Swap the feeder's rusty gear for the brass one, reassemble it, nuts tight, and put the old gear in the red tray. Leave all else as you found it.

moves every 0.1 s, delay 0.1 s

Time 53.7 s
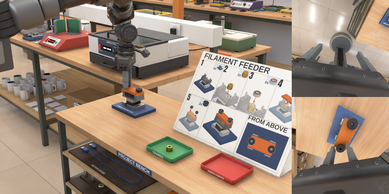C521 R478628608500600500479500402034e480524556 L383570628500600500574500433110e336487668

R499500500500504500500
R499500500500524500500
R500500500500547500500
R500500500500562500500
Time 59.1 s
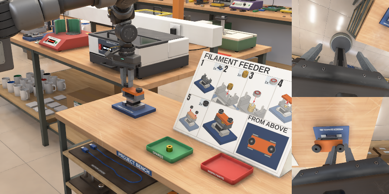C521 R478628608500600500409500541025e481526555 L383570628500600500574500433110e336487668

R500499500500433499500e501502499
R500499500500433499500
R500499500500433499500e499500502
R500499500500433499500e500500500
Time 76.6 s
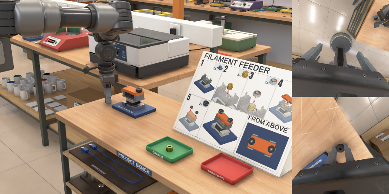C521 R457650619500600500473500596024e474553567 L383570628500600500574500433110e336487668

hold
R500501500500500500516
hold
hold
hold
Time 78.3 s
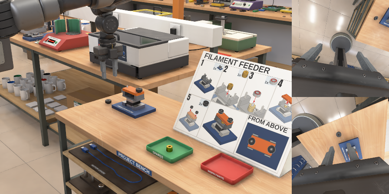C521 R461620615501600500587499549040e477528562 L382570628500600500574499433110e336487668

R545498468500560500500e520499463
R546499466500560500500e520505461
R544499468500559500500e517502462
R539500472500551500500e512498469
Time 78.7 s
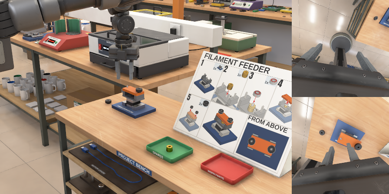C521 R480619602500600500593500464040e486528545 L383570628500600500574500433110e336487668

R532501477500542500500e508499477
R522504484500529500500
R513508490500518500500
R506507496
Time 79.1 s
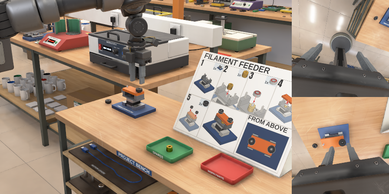C521 R489620595500600500571500430040e488527539 L383570628500600500574500433110e336487668

hold
R499500501500500499500
hold
R499500500500500500500
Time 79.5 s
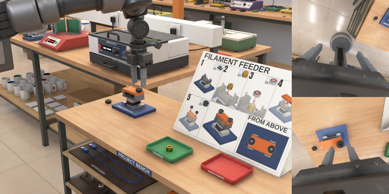C521 R490621595501600500568500426040e488529538 L383570628500600500574500433110e336487668

R500504500
R500511500
R500517500
R500518500
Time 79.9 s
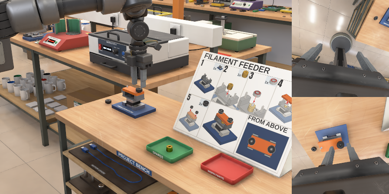C521 R490625595500600500568500427040e489531539 L383570628500600500574500433110e336487668

R500514500
hold
hold
hold
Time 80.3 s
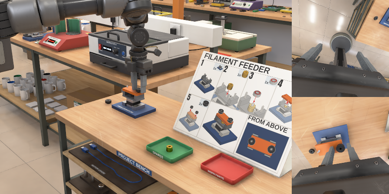C521 R490628595500600500568500427040e489534539 L383570628500600500574500433110e336487668

R500500500500500500460
R500500500
hold
hold
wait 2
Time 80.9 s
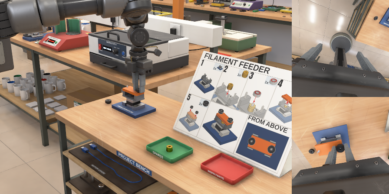C521 R490628595500600500568500426025e489534539 L383570628500600500574500433110e336487668

R499499500500496500500
R499499500500476500500
R499499500500453500500e498489503
R499499500500437500500
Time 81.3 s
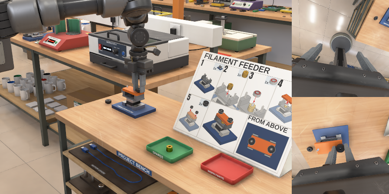C521 R490628595500600500585500448025e488532540 L383570628500600500574500433110e336487668

R499499500500434500500
R499499500500433500500e496487506
R499499500500433500500e498492502
R499499500500433500500
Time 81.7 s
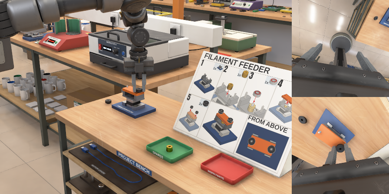C521 R490628595500600500598500520025e488529541 L383570628500600500574500433110e336487668

R499499500500434500500e500501500
R499499500500434500500
R499499500500433500500e500502501
R499499500500433500500
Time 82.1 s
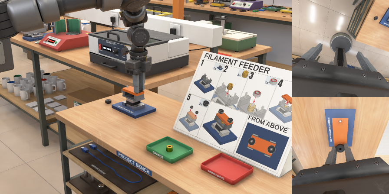C521 R490628595500600500548500588025e487528541 L383570628500600500574500433110e336487668

R499499500500434500500e501503499
R499499500500434500500
R499499500500433500500e501504499
R499499500500433500500
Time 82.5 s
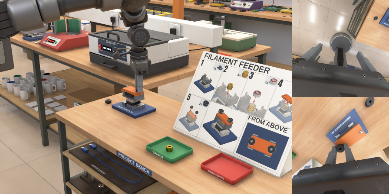C521 R490628595500600500455500589025e487527541 L383570628500600500574500433110e336487668

R499499500500433500500e500503501
R499499500500433500500
R499499500500433500500e501502498
R499499500500433500500
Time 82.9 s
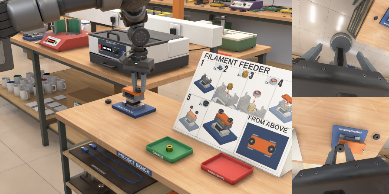C521 R490628595500600500406500534025e487528541 L383570628500600500574500433110e336487668

R499499500500433500500e501502498
R499499500500433500500
R499499500500433500500e501502498
R499499500500433500500
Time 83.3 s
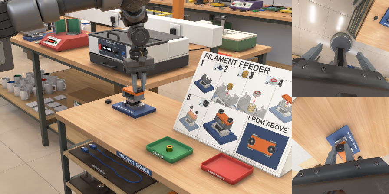C521 R490628595500600500420500441025e487527542 L383570628500600500574500433110e336487668

R499499500500437500500
R499499500500457500500
R499499500500480500500
hold
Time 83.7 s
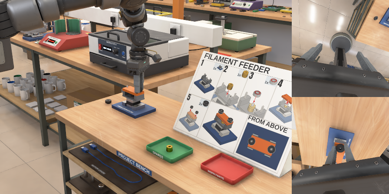C521 R490628595500600500466500406025e487526542 L383570628500600500574500433110e336487668

hold
hold
R499499500500500500510
R499499500500500500509
hold
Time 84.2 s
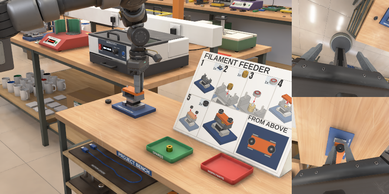C521 R490628595500600500467500406033e487526542 L383570628500600500574500433110e336487668

hold
R501500500500513500500
R501500500500536500500
R500500500500556500500
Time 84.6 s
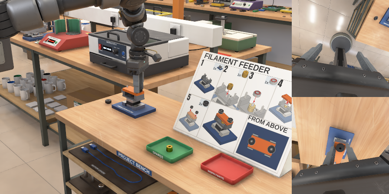C521 R490628595500600500458500409034e487527542 L383570628500600500574500433110e336487668

R500500500500566500500
R500500499500567500500
R500500500500567499500
R500500500500567499500
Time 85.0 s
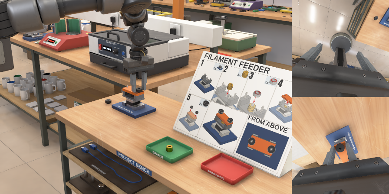C521 R490628595500600500405500469034e488532540 L383570628500600500574500433110e336487668

R500500500500567500500
R500500500500567500500e502509497
R500500500500566500500e500501500
R500500500500567499500
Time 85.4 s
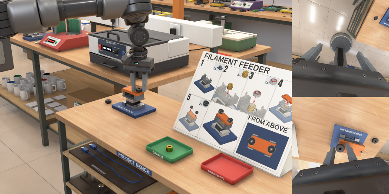C521 R490628595500600500410500543034e489536539 L383570628500600500574500433110e336487668

R500500500500566500500e500498500
R499500500500567500500e500499500
R500499500500566500500e500499500
R499500500500567500500e500500500
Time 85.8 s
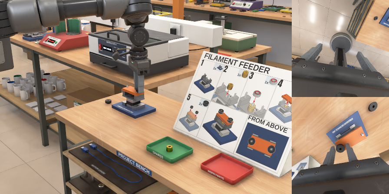C521 R490628595500600500474500597034e489535539 L383570628500600500574500433110e336486668

R500499500500567500500
R500500500500568500500e499497502
R500500500500567500500
R500500500500567500500e500499500
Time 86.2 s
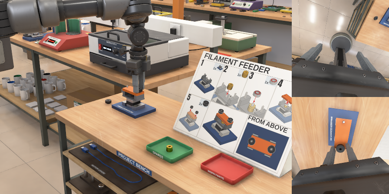C521 R490628595500600500566500575034e489535539 L383570628500600500574500433110e336487668

R499500500500567500500e500501500
R500500499500568500500e500500500
R500499500500567500500e500499500
R500499500500567500500
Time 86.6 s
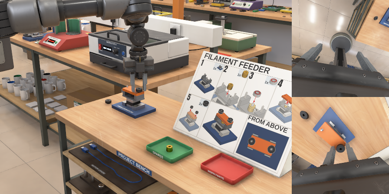C521 R490628595500600500600500499034e489536539 L383570628500600500574500433110e336486668

R500500500500567500500e500500500
R500500500500554500500e500498500
R500500500500531500500
hold
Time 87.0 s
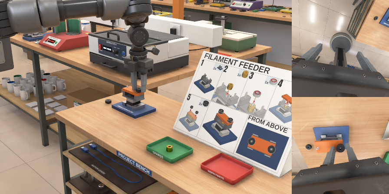C521 R490628595500600500574500433034e489536539 L383570628500600500574500433110e336487668

hold
hold
R500500500500500500466
hold
hold
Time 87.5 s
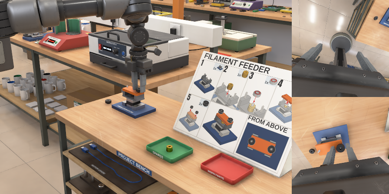C521 R490628595500600500568500426033e489535539 L383570628500600500574500433110e336487668

hold
R499500500500487500500
R499500500500464500500e499492501
R499500500500443500500
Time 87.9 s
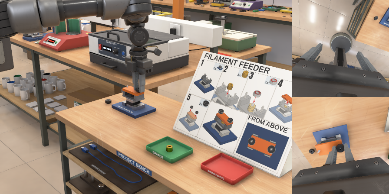C521 R490628595500600500574500433023e489535539 L383570628500600500574500433110e336487668

R499500500500434500500
R499500500500434500500e497488505
R499500500500433500500
R499500500500433500500
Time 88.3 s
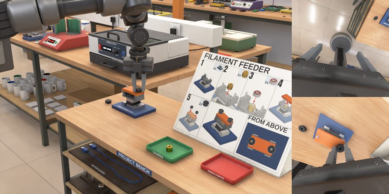C521 R490628595500600500600499509023e488530540 L383570628500600500574500433110e336487668

R499500500499433500500
R499500500499433500500
R499500500499433500500e499498502
R499500500500434500500
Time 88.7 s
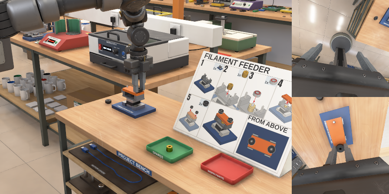C521 R490628595500600500566500575023e487527542 L383570628500600500574500433110e336487668

R499500500500434501500e501502498
R499499500500433501500e500501500
R499499500500433500500
R499499500500433500500e500502501
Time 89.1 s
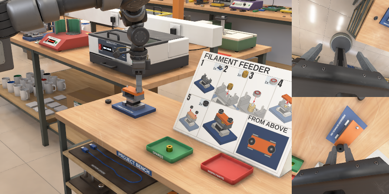C521 R490628595500600500475500597023e487527541 L383570628500600500574500433110e336487668

R499499500500433500500
R499499500500434500500e501503499
R499499500499433500500
R499499500499433500500e500502501
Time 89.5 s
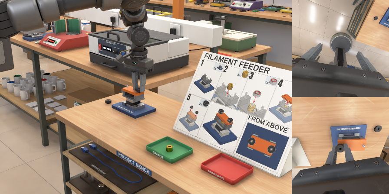C521 R490628595500600500415500553023e487527541 L383570628500600500574500433110e336487668

R499499500499433500500
R499499500500433500500e501502498
R499499500500433500500
R499499500500433500500e501502498
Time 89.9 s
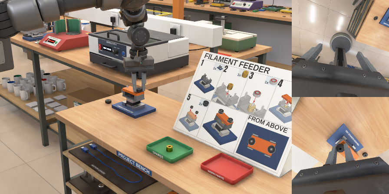C521 R490628595500600500405500470023e487527542 L383570628500600500574500433110e336487668

R499499500500433500500
R499499500500446500500
R499499500500469500500
hold
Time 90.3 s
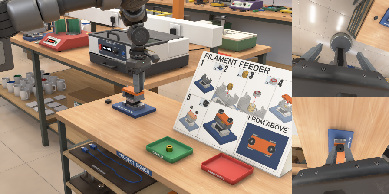C521 R490628595500600500458500409023e487526542 L383570628500600500574500433110e336487668

hold
R499499500500500500500
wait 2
R499499500500500500511
hold
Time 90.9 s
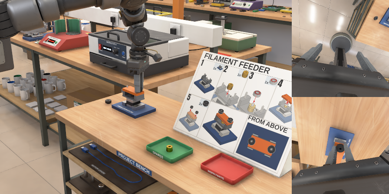C521 R490628595500600500467500406023e487526542 L383570628500600500574500433110e336487668

hold
hold
R500500500500504500500
R501501500500524500500
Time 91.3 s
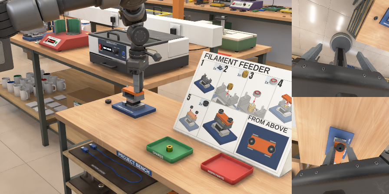C521 R490627595500600500467500406034e487526542 L383570628500600500574500433110e336487668

R501501500500547500500
R500500500500563500500
R500500499500566500500
R500500500500567499500
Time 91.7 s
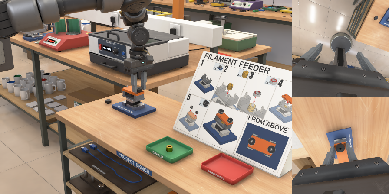C521 R490628595500600500419500441034e488529541 L383570628500600500574500433110e336487668

R500500500500566499500e503510495
R500500500500566500500
R500500500500567500500
R500500500500567500500e501505498
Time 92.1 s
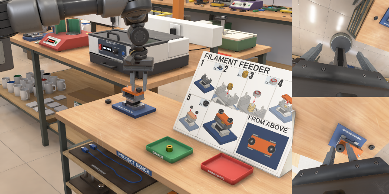C521 R490628595500600500403500522034e489533539 L383570628500600500574500433110e336487668

R499500500500567500500e500501500
R500500500500567500500
R499500500500567500500e500500500
R500500500500566500500
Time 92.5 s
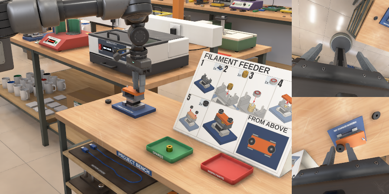C521 R490628595500600500455500589034e489535539 L383570628500600500574500433110e336487668

R500499500500566499500e499497502
R500500500500567500500e499499502
R500500500500567500500
R500500500500567500500e500499500
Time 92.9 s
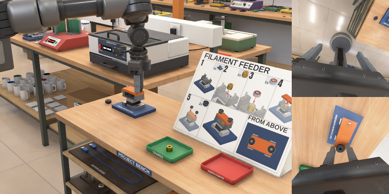C521 R490628595500600500538500593034e489535539 L383570628500600500574500433110e336487668

R500500499500567500500
R500500500500566500500e499496502
R499500500500567500500
R499500500500566500500e499496502
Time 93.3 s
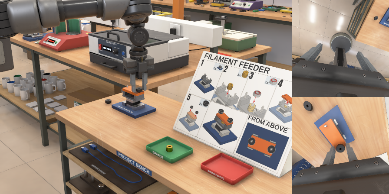C521 R490628595500600500595500531034e489536538 L383570628500600500574500433110e336487668

R499500500500567500500
R500500500500566500500e500502500
R500500500500563500500e500499500
R501500500500542500500
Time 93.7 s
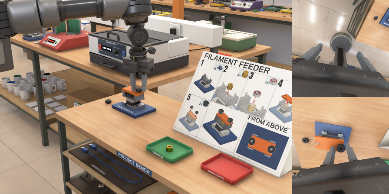C521 R490628595500600500585500447034e489536539 L383570628500600500574500433110e336487668

R500499500500520500500
hold
hold
hold
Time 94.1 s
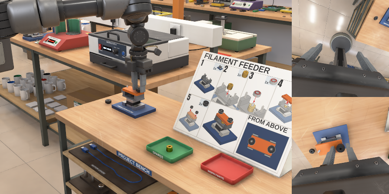C521 R490628595500600500568500426034e489535539 L383570628500600500574500433110e336487667

hold
hold
R500501500
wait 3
R500500500500500500466
hold
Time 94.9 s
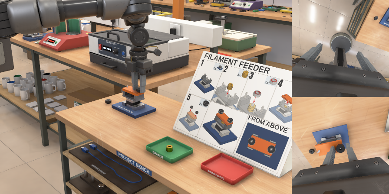C521 R490628595500600500568500426034e489536539 L383570628500600500574500433110e336487667

hold
R499499500
R499499500500496500500
R499499500500476500500
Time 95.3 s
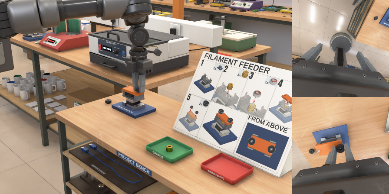C521 R490628595500600500568500426024e489536539 L383570628500600500574500433110e336487667

R499499500500453500500e499489501
R499499500500438500500
R499499500500433500500
R499499500500433500500e497487504
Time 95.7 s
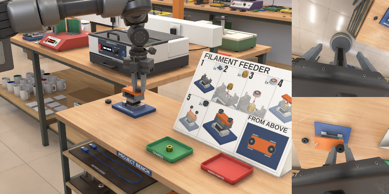C521 R490628595500600500594500467024e488533540 L383570628500600500574500433110e336487668

R499499500500433500500
R499499500500433500500
R499499500500433500500e499495501
R499499500500434500500
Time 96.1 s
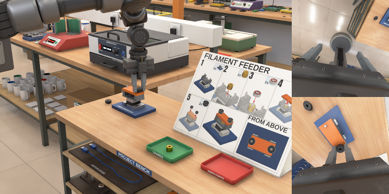C521 R490628595500600500580500559024e487528541 L383570628500600500574500433110e336487668

R499499500500433500500e500499500
R499499500499433500500
R499499500499433500500e500502501
R499499500499434500500
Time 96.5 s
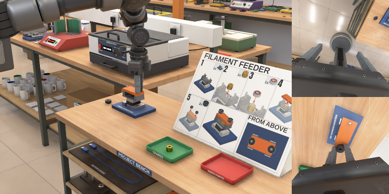C521 R490628595500600500507500600024e487527542 L383570628500600500574500433110e336487668

R499499500499433500500e501502498
R499499500499433500500
R499499500499433500500e500502501
R499499500500434500500
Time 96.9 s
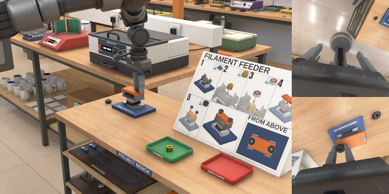C521 R490628595500600500436500577024e487528541 L383570628500600500574500433110e336487668

R499499500500434500500e500500500
R499499500500433500500
R499499500500433500500e501502498
R499499500500433500500
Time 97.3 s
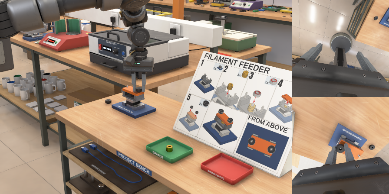C521 R490628595500600500400500502024e487527542 L383570628500600500574500433110e336487668

R499499500500434500500e501504499
R499499500500433500500
R499499500500437500500
R499499500500457500500
